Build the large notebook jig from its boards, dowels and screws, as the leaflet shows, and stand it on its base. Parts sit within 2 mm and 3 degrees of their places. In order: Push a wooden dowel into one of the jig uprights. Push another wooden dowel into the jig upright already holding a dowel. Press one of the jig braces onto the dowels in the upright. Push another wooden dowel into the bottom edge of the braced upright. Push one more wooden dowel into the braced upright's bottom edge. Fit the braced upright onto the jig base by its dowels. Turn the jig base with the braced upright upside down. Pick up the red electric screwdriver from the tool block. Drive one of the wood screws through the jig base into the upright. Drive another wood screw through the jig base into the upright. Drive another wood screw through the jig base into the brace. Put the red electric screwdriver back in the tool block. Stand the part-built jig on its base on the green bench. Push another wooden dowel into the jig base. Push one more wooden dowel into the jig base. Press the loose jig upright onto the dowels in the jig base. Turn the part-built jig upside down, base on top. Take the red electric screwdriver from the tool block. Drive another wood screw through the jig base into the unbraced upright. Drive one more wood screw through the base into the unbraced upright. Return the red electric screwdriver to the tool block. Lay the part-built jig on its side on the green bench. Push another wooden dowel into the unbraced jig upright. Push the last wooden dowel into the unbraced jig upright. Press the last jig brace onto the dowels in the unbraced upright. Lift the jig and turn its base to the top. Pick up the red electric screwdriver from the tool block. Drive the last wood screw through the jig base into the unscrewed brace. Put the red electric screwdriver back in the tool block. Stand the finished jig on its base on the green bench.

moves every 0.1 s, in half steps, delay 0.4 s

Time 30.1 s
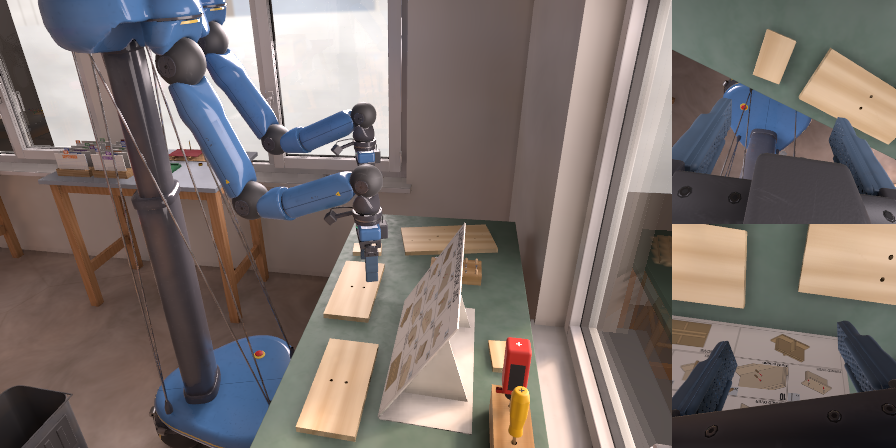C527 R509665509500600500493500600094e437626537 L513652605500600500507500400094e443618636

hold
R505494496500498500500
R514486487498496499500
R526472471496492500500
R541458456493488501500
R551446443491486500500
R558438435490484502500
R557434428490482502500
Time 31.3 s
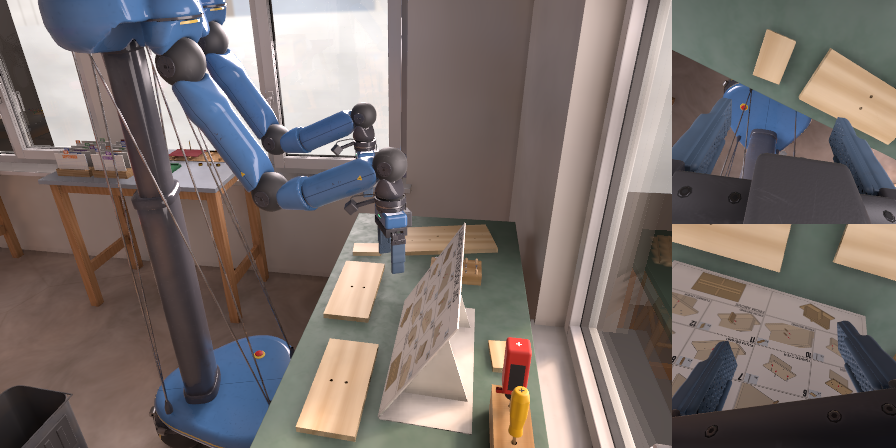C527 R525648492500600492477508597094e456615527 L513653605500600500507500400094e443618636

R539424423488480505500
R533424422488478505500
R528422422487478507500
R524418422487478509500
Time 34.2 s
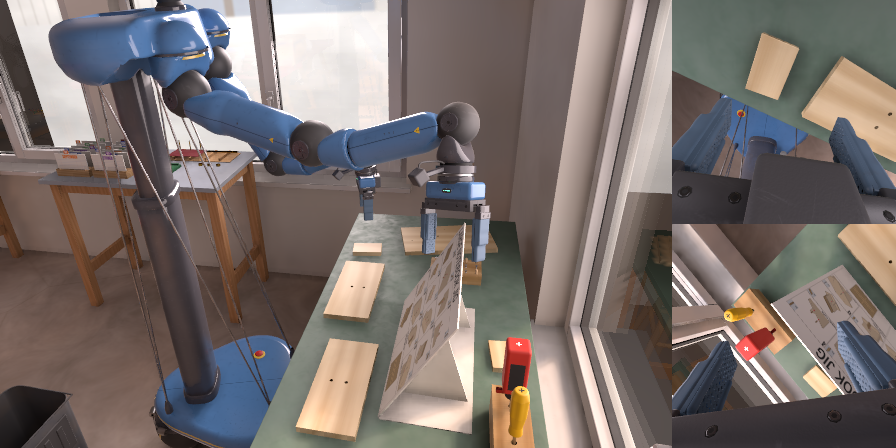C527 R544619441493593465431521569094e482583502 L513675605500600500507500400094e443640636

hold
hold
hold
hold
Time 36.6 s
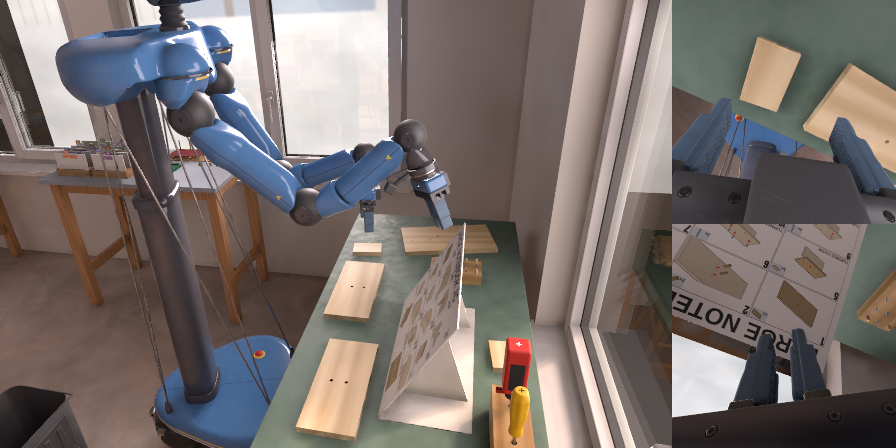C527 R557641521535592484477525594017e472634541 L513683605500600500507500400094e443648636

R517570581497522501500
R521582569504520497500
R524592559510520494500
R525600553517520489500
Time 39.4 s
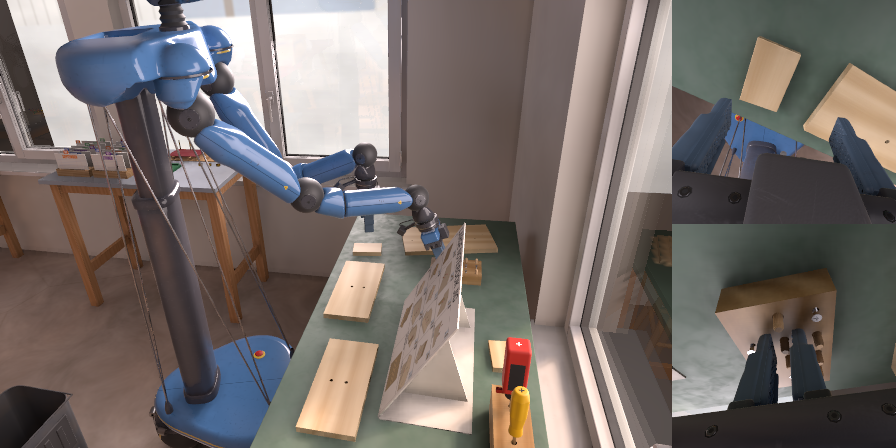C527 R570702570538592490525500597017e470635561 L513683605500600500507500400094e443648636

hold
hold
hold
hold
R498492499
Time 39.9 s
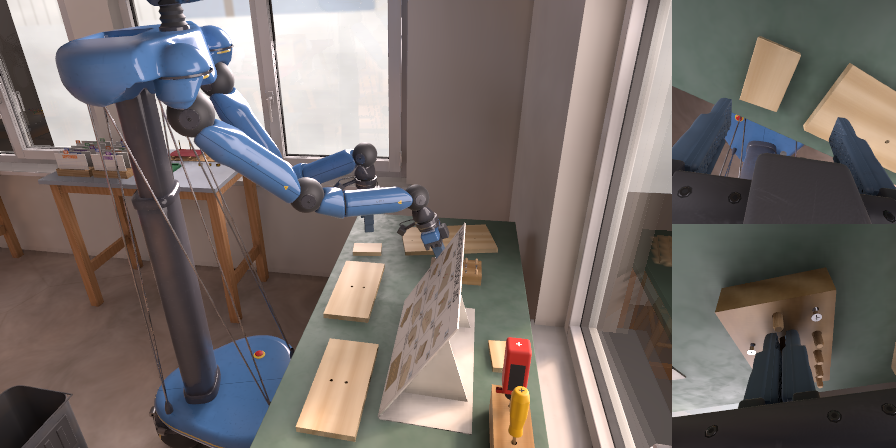C527 R570702570538592490525500597006e470635561 L513683605500600500507500400094e443648636

R498484499
R495476497
R490468493502502501500
R473462477501508503500
R457462460501516503500
R437468443504524502500
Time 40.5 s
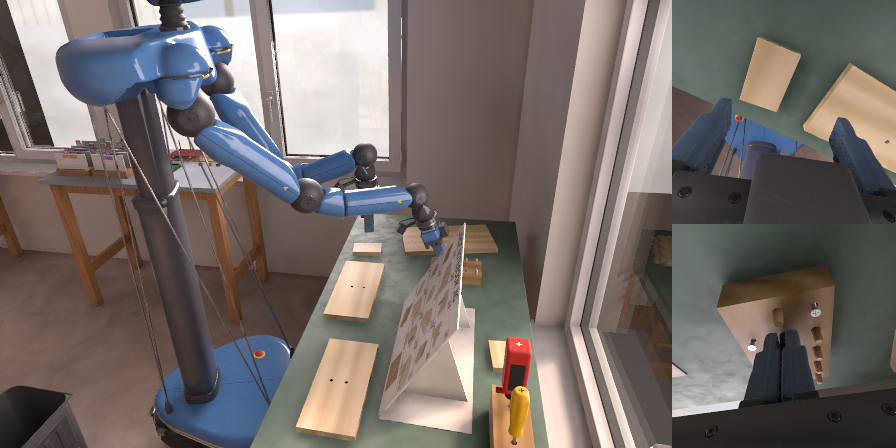C527 R570700570538592491524500597006e469636561 L513683605500600500507500400094e443648636

R421472430504528502500
R414476422502532501500
R416478419500536500500
R417482417500538500500
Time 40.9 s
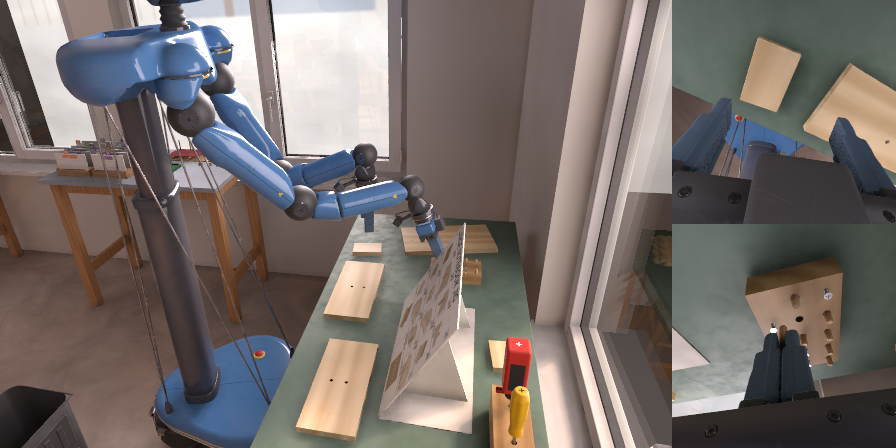C527 R563692564536592489533499595006e461644557 L513683605500600500507500400094e443648636

R418488413498540499500
R422492411498540499500
R424494407496540498500
R428498403496542498500
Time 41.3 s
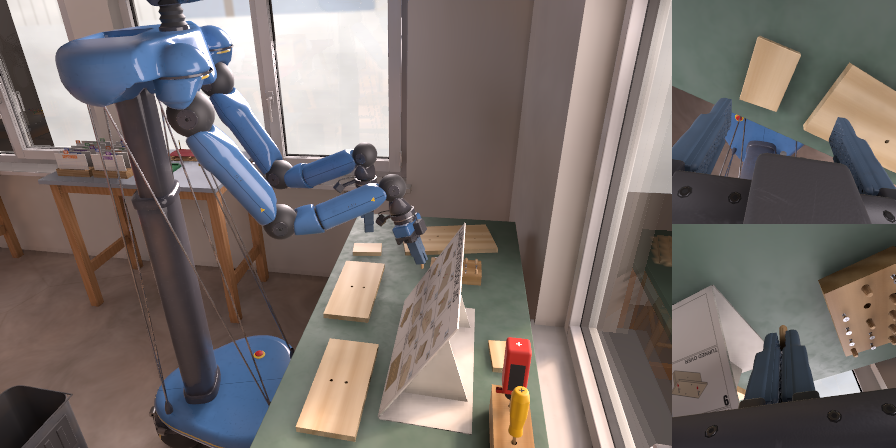C527 R545686546533593482555497583006e447653551 L513683605500600500507500400094e443648636

R435500399496540500500
R441504396496538500500
R446508394495538502500
R452510392495536504500
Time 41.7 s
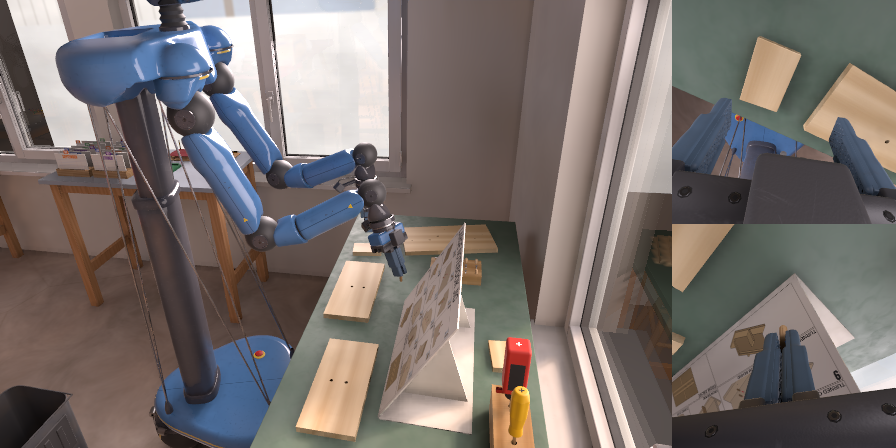C527 R528684526528592472577496563006e435658546 L513683605500600500507500400094e443648636

R454512391495534504500
R454512391498534504500
R453512393499536502500
R448510395500538500500
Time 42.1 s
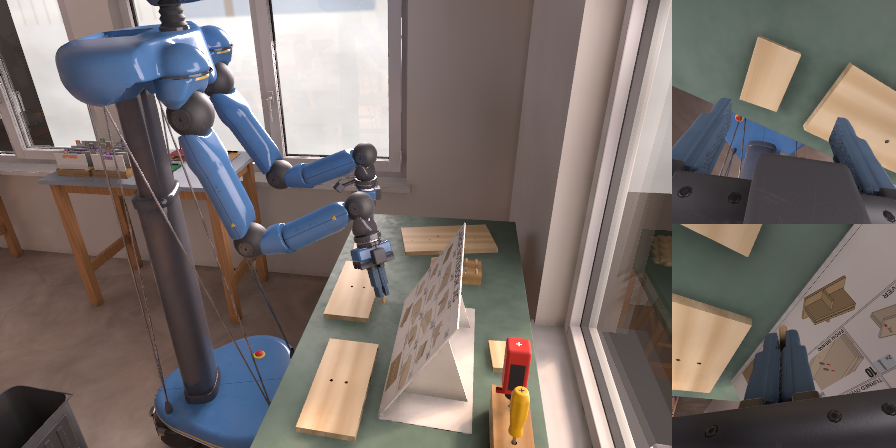C527 R515685503517591462592498538006e432659542 L513683605500600500507500400094e443648636

R445512400502540501500
R447516415503536499500
R452520431503532499500
R467526454503522499500
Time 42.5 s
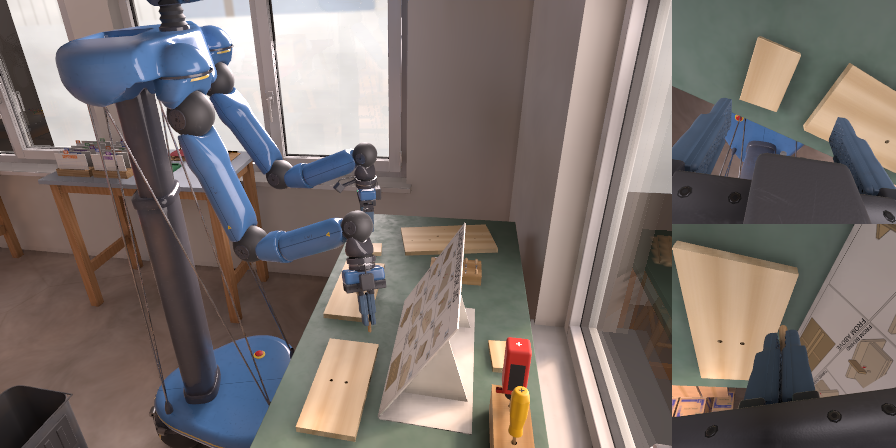C527 R505688479504591459599501512006e433658535 L513683605500600500507500400094e443648636

R481530475501512498500
R491526491500506500500
R498516499
R500508500
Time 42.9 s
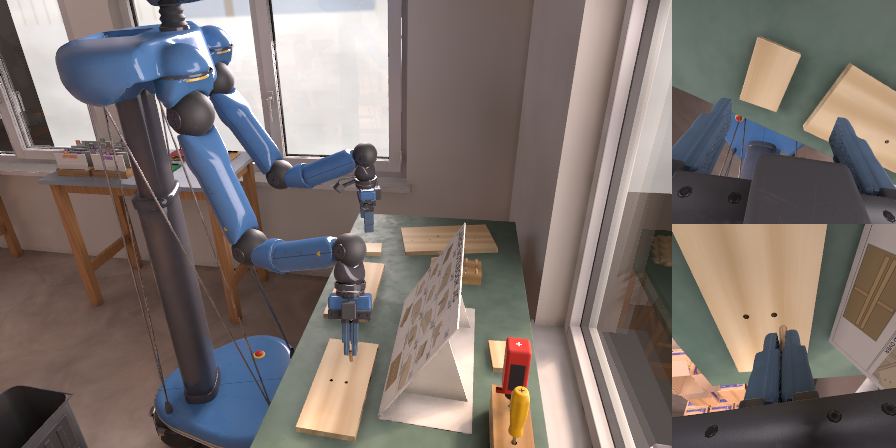C527 R494693461494592462599500485006e434656528 L513683605500600500507500400094e443648636

R500502500
hold
hold
R500500500
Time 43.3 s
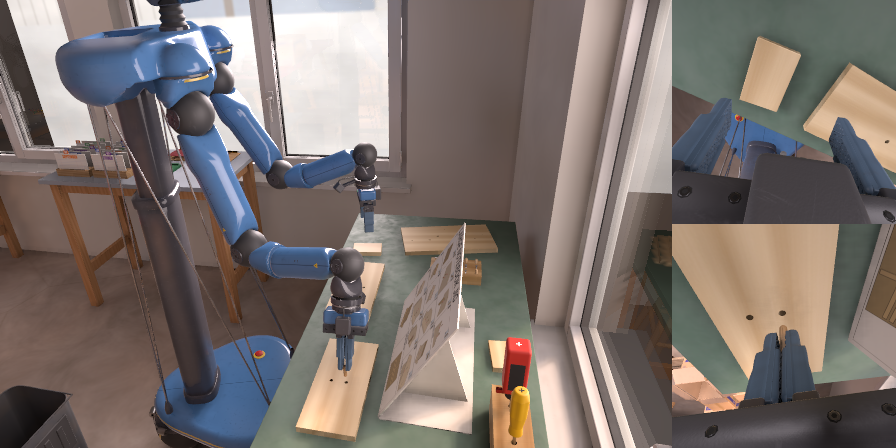C527 R492698459493592462598500481006e433656528 L513683605500600500507500400094e443648636

R500504500498500499500
R500508500
R499510502
R500510500
R500510500
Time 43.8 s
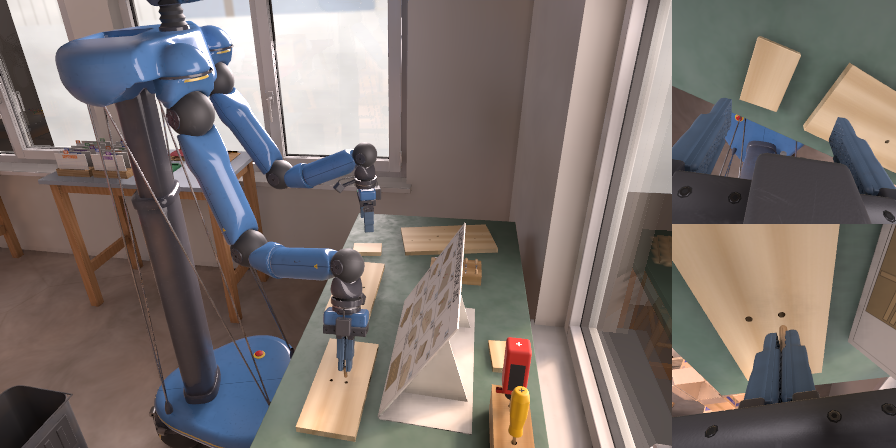C527 R492698459493592462598500482006e433656528 L513683605500600500507500400094e443648636

R500510500
R500510500
R500510500
R500510500
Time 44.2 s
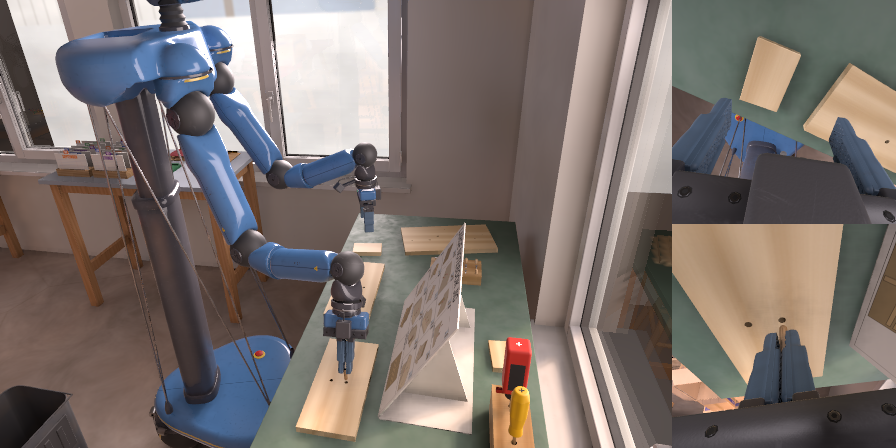C527 R492700459493592462598500482006e433657529 L513683605500600500507500400094e443648636

R500510500
R500512500
R500514500
R500518500
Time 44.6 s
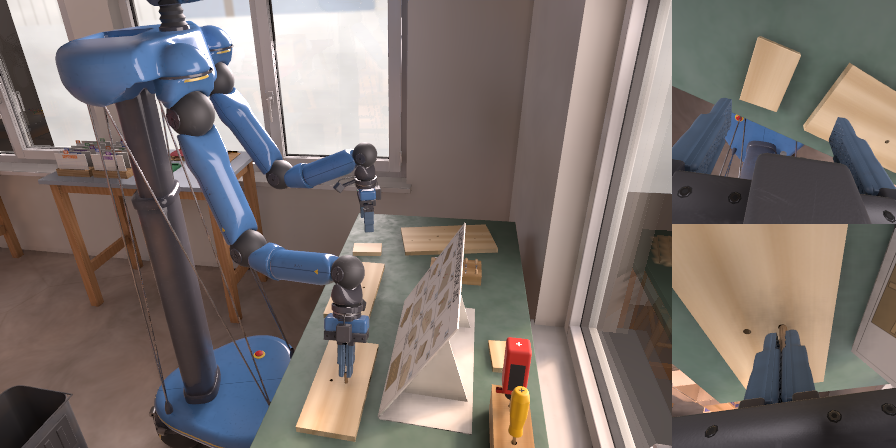C527 R492703459493592462598500481006e433657529 L513683605500600500507500400094e443648636

R500520500
R500522500
R500522500
hold
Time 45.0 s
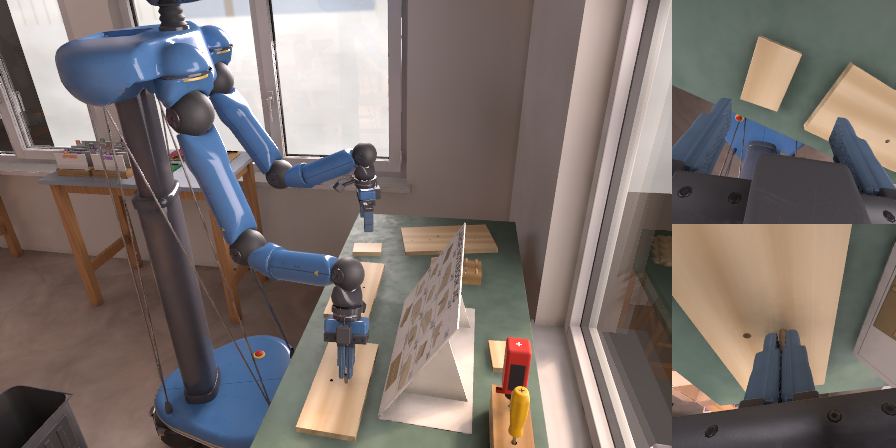C527 R492704459493592461598499481006e433657529 L513683605500600500507500400094e443648636

hold
R500514500
R500508500
R500504500
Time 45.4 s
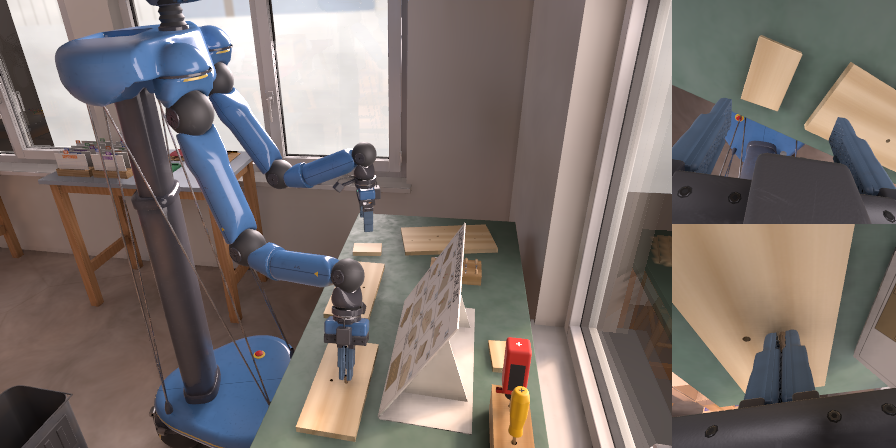C527 R492705459493592460598499481006e433657529 L512683605500600500507500400094e443648636

R498502499503500499511
R498500499
hold
hold
R500500500
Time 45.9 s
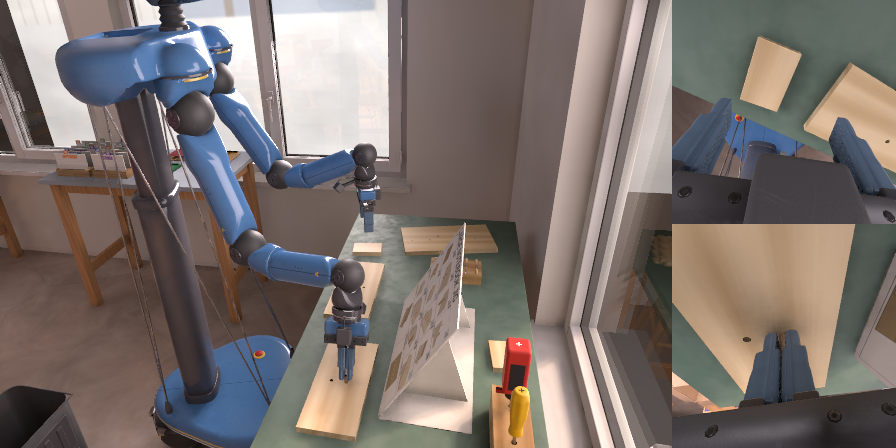C527 R492705459493592461598500482006e432657529 L513683605500600500507500400094e443648636

hold
hold
hold
R500492500 L503500513500498500500
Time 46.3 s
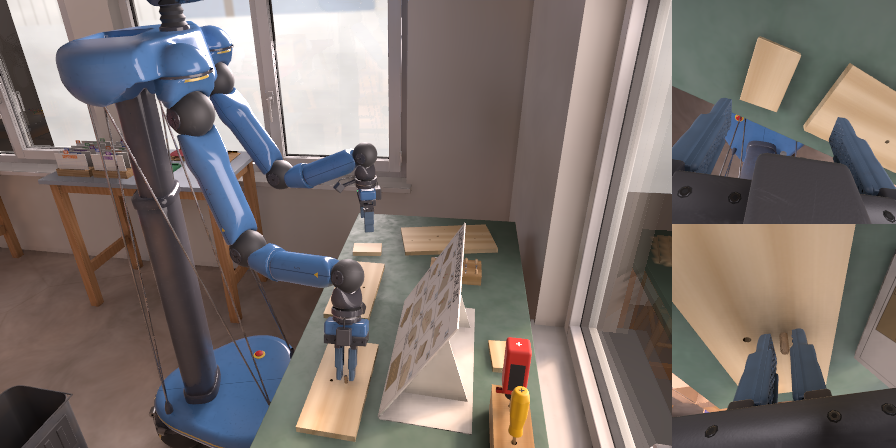C527 R492705459493592462598499481017e432657529 L513683605500600500507500400094e443648636

R502480501 L503498529499494497500
R506464510500496500500 L509494554498488495500
R511452522500492500500 L513492576499482493500
R525444540500486500500 L516492591499478493500
R536438557499478502500 L517492603499476493500
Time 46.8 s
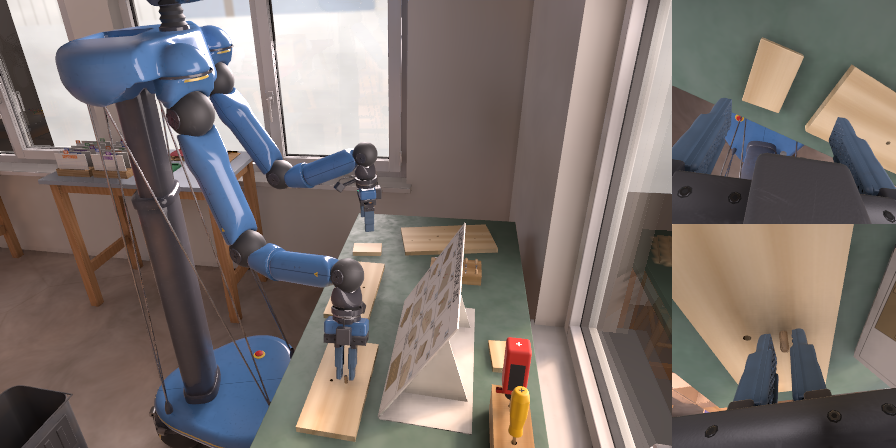C527 R493703459493592462598499481017e432657529 L513682608501600500509500400094e443649637

R545438570499472502500 L520490607500476491500
R550442577500470500500 L518492606500476491500
R555452582500468500500 L518490606500476491500
R557466585500466500500 L518490606500476491500
